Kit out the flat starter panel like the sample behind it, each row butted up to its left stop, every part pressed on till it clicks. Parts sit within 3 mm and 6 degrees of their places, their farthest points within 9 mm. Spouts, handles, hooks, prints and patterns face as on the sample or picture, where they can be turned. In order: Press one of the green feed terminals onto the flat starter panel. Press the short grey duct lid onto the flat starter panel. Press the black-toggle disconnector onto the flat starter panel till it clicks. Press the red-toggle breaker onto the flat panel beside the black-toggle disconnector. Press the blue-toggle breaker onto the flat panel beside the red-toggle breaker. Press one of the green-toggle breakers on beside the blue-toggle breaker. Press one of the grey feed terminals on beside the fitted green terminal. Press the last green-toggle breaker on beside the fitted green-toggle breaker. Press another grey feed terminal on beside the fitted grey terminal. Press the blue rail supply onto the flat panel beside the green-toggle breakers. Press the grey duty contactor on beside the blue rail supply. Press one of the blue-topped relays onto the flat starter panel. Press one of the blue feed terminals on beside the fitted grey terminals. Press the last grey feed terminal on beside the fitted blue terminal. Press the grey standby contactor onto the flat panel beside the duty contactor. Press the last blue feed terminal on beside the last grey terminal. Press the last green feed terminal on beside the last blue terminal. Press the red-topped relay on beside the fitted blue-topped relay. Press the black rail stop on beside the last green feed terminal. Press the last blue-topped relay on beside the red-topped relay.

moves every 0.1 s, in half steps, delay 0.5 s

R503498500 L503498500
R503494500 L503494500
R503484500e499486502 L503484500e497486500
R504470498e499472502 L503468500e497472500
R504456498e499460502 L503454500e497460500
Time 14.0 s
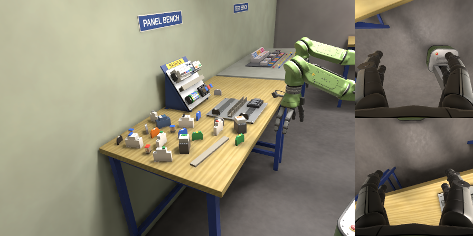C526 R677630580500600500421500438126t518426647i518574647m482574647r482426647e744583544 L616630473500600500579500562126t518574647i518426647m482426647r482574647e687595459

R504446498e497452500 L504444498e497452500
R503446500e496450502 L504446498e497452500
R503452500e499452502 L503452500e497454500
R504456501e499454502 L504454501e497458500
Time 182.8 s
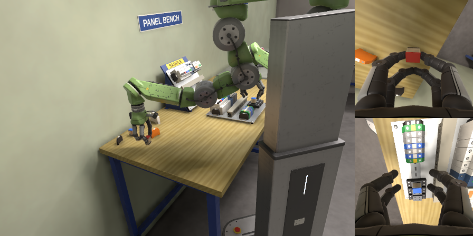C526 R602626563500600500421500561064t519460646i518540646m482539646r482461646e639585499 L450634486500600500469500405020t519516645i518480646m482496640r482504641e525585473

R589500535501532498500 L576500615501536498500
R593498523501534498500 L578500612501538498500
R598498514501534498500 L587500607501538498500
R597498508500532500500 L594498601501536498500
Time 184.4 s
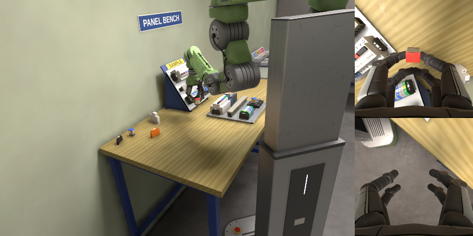C526 R672624580499600500497500600064t519460646i518540646m482540646r482460646e651583508 L522622559499600499404499471020t519516645i518480646m482495640r482504641e543579487

R501500498 L632500538502536497500
L632498538501536498500t499460474r500461466
L634498539501538498500
L634500539501538498500
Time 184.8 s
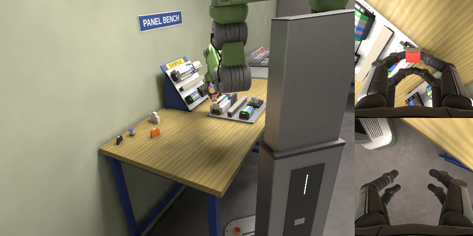C526 R680624580500600500506500600064t519460646i518540646m482540646r482460646e654583510 L549622567499600499400499496020t519516645i518480646m482496640r482504641e548578491

L632498538500536497500
L626500536501534498500
L616508533501532498500
R498498496 L598522527501528498500
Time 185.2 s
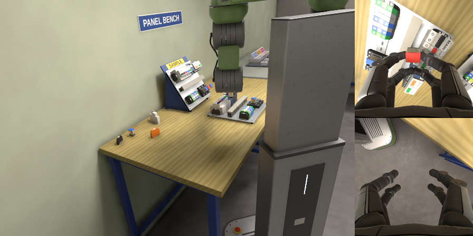C526 R680624580500600500507500600064t519460646i518540646m482540646r482460646e654582510 L576622575499600500402499521020t518516645i518480646m482496640r482504641e556576500

L573542520502520497500
L546558512502514497500
L524552505t501460474i500557452
Re500498503 L507532500e506520505
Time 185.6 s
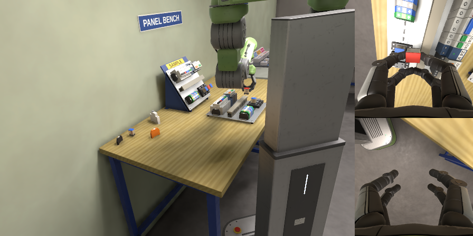C526 R680624580500600500507500600064t519460646i518540646m482540646r482460646e654582510 L602623582499600499411499545020t518516645i518480646m482496640r482504641e568572512

L501514498
hold
L498498499
hold
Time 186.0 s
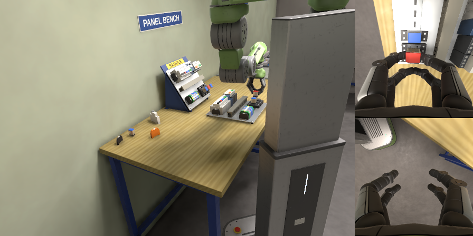C526 R680624580500600500506500600064t519460646i518540646m482540646r482460646e654582510 L616632586500600499417500556020t518516645i518480646m482496640r482504641e577572519

hold
hold
hold
hold
R495498496 L495498496
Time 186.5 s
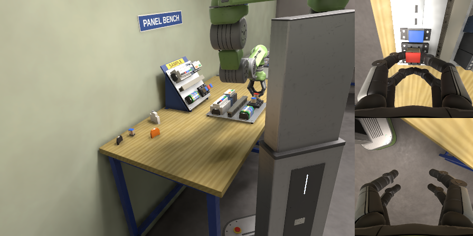C526 R680624580500600500506500600064t519460646i518540646m482540646r482460646e654582510 L617635587500600500417500556020t519516645i518480646m482496640r482504641e578575520

hold
R495496496 L495498496
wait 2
L496504499
L494510501
L496514499
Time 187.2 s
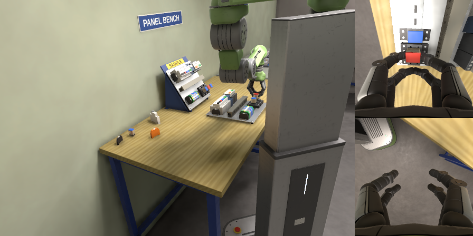C526 R680624579500600500506500600064t519460646i518540646m482540646r482460646e654582510 L616635587500600500417500556020t519516645i518480646m482496640r482504641e577575519

L497514498
L498516496
L498522496
L498528496
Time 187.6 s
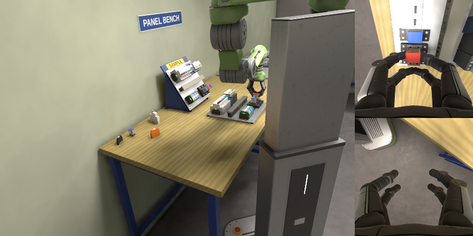C526 R680624579500600500506500600064t519460646i518540646m482540646r482460646e654582510 L616635587500600500417500556020t519516645i518480646m482496640r482504641e577575519

L496534495
L496532495t500459472i500556455
hold
L496526495500500500500
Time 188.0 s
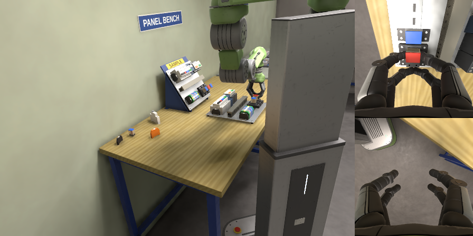C526 R680624579500600500506500600064t519460646i518540646m482540646r482460646e654582510 L616637587500600500417500556020t519516645i518480646m482496640r482504641e577576520

hold
L496522495t499468481i500547470m500532476r500468476
L496510495500500500500t500488496i500519494m500513494r500487494
L496500495t500501500i500501500m500501500r500500501
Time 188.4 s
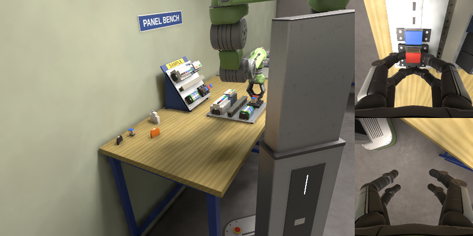C526 R680624579500600500506500600064t519460646i518540646m482540646r482460646e654582510 L616639587500600500417500556020t519516645i518480645m482496640r482504641e578576520

L496498495t500501500i500500501m500499500r500501500
Lt500501500i500499500m500499499r500501499
Lt500502500i500499500m500499499r500501499
L496496495t500506500i500496500m500493501r500507501
L495484496t500514501i500489500m500482504r500519504
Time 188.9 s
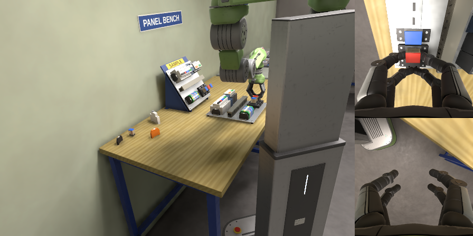C526 R680624579500600500506500600064t519460646i518540646m482540646r482460646e654582510 L616639587500600500418500557022t519517645i518479646m482495642r482505642e578576521

L491470496500498500500t500517501i500485500m500475504r500525504
L473450492501492498500t500518501i500483500m500473503r500527503
L454440488501486498500t500517500i500482500m500476502r500524502
L426454481504478498500t500510500i500489500m500484501r500517501
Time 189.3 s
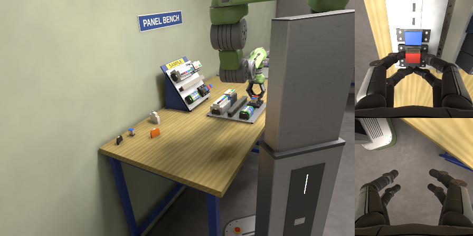C526 R680624579500600500507500600064t519460646i518540646m482540646r482460646e654582510 L616639587500600500418500557028t519520646i518476646m482492641r482508641e577576520

L403476476504472498500i500495500m500491500
L383494472504468498500
L375498473506464499500
L369500473506462499500
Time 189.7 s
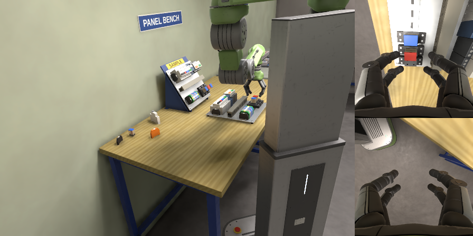C526 R680624580500600500506500600064t519460646i518540646m482540646r482460646e654582510 L612632586500600501416500554065t519540647i518460647m482465646r482535646e576575518

L367500474506462499500
L365500473506462499500
L362500470506462499500
L359498471506462502500
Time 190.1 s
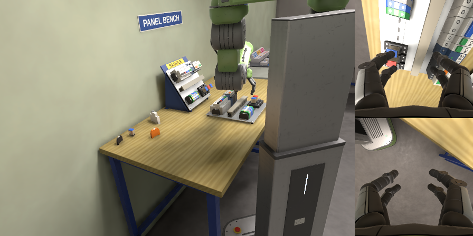C526 R680624579500600500506500600064t519460646i518540646m482540646r482460646e654582510 L592627582502600504407500536079t519547647i518452647m482453647r482547647e565578510

L358500472506462502500
L356500471506462502500
L355500470506464502500
L354500467506464505500
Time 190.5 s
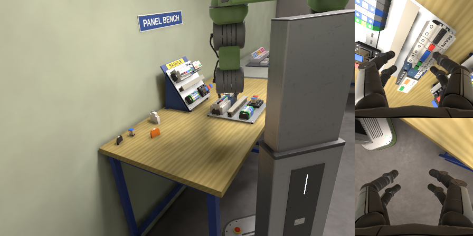C526 R680624579500600500507500600064t519460646i518540646m482540646r482460646e654582510 L565627578502600509400501510079t519547647i518452647m482452647r482548647e554582498

L353500466506462505500
L355500460506462505500
L355500453506462505500
L357500444506462505500
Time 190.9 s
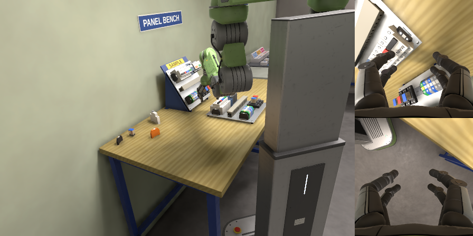C526 R680624579500600500507500600064t519460646i518540646m482540646r482460646e654582510 L536627572499599514401501483079t519547647i518452647m482452647r482548647e547584490

L356498438505462506500
L357500434505462506500
L356500431505462506500
L356500428505462506500
